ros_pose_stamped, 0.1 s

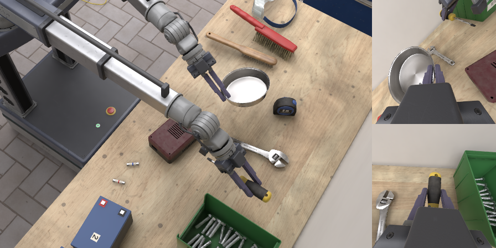R 1018 -202 104, 75 -4 -66, -6 -100 0, 32. L 802 -12 138, 85 -14 -51, -41 -79 -46, 6. Camera 1093 -711 1329, -25 41 -88, 83 56 3
right_pose: {position: {x: 1.0178, y: -0.2017, z: 0.1036}, orientation: {x: 0.910, y: -0.027, z: 0.414, w: 0.011}}
right_gripper: {position: 0.0325}
left_pose: {position: {x: 0.8021, y: -0.0125, z: 0.1385}, orientation: {x: -0.812, y: 0.310, z: -0.485, w: 0.096}}
left_gripper: {position: 0.0056}

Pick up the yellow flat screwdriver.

right_pose: {position: {x: 1.0175, y: -0.2017, z: 0.1312}, orientation: {x: 0.910, y: -0.027, z: 0.414, w: 0.011}}
right_gripper: {position: 0.0005}
left_pose: {position: {x: 0.8021, y: -0.0128, z: 0.1659}, orientation: {x: -0.812, y: 0.310, z: -0.484, w: 0.096}}
left_gripper: {position: 0.0000}
